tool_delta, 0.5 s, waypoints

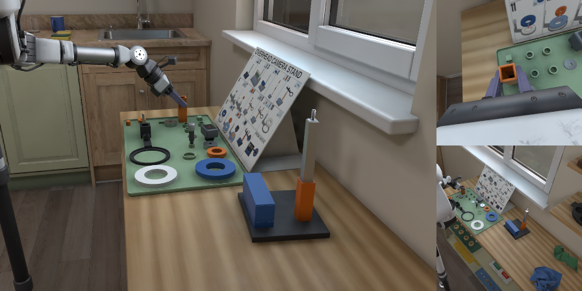R -123 417 1376, 66 73 16, 23 0 -97, 28. Base. Camera 492, 0 39 92, 100 -1 0

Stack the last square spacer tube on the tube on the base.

R529502471500500500472 B500500500
